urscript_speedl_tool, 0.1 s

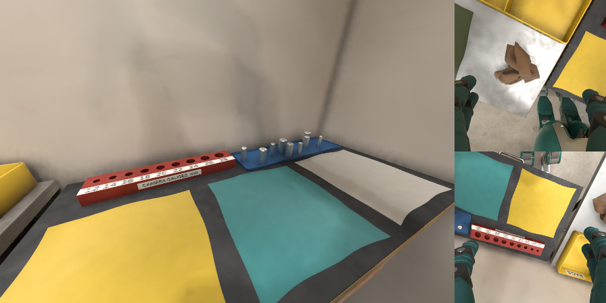R -118 -130 149, 0 100 0, -69 0 -72, 126, tips 0 -75 146, 12 74 147, -12 74 147. L -384 -66 -32, 1 100 0, 70 0 72, 126, tips 0 75 145, 12 -74 147, -12 -74 147. Base. Head -46 25. Camera 1077, 0 42 91, 100 0 0

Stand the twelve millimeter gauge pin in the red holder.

speedl(in_tool([0.006, -0.078, 0.023, 0.00, 0.00, 0.00]), a=5) # right
rq_move(0) # right
set_thumb([0.000, 0.040, 0.000]) # right
set_index([0.000, -0.040, 0.000]) # right
set_middle([0.000, -0.040, 0.000]) # right
speedl(in_tool([0.000, 0.000, 0.000, 0.00, 0.00, 0.00]), a=5) # left
rq_move(0) # left
set_thumb([0.000, 0.000, 0.000]) # left
set_index([0.000, 0.000, 0.000]) # left
set_middle([0.000, 0.000, 0.000]) # left
set_base([0.000, 0.000, 0.00])
set_head([0.00, 0.00])
